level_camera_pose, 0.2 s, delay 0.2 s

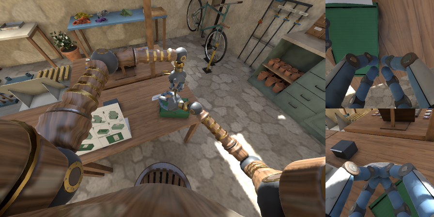R -16 640 529, -75 34 57, 57 77 29, 2, tips 0 -12 175, 10 0 174, 0 10 174, -10 0 174. L 105 641 630, 0 100 0, -67 0 74, 15, tips 0 18 179, 17 0 179, 0 -17 179, -18 0 179. Base. Camera 1626, 0 83 56, 100 0 0
R496660382425534557557577529002t500500500i500500500m500500500r500500500 L526660408500600500433500574015t500500500i500500500m500500500r500500500 B500500500

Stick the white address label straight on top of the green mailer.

R514661382429539559560577522000t500512493i479502485m499479486r522501484
